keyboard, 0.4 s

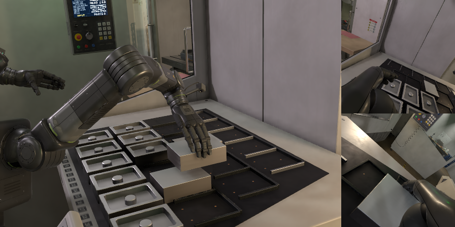R 48 438 1066, 3 100 -9, 45 -9 -89, 96, tips 20 -8 123, 20 116 119, 3 111 124, -13 110 120, -28 103 103. L -471 278 1366, 76 49 -43, -55 12 -83, 96, tips 15 12 123, 21 -106 124, 4 -106 125, -13 -107 122, -28 -104 102. Camera 1373, -2 29 96, 100 7 0

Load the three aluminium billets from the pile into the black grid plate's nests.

R> d37 r1 w41 x4
